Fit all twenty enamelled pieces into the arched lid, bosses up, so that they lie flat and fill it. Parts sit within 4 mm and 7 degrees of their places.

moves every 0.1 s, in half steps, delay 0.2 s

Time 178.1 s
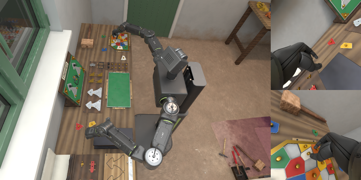C554 R478796625500600500419500558009t512524605i513555605m505536562r492534556l482533550e554738565 L460777359500600500599500487010t513476605i513444605m505464562r492466556l482467550e546730315

R503518501501500502500
R503528501
R503534501
R503532501
R503526498
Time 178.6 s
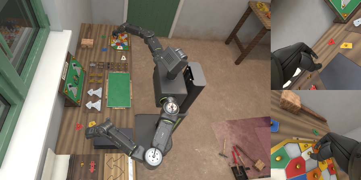C554 R478800625500600501418499558009t512524605i513555605m505536562r492534556l482533550e553740565 L460777359500600500599500487010t513476605i513444605m505464562r492466556l482467550e546730315

hold
R503506498
hold
hold
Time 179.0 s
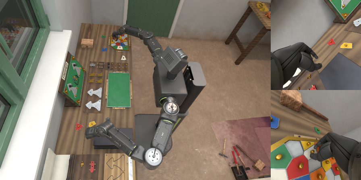C554 R478804625499600501419499558009t512524605i513555605m505536562r492534556l482533550e552741564 L460777359500600500599500487010t513476605i513444605m505464562r492466556l482467550e546730315

R502498499
hold
Rt500504499i500498500
Rt500506499i500496500
Rt500506500
Ri500496500
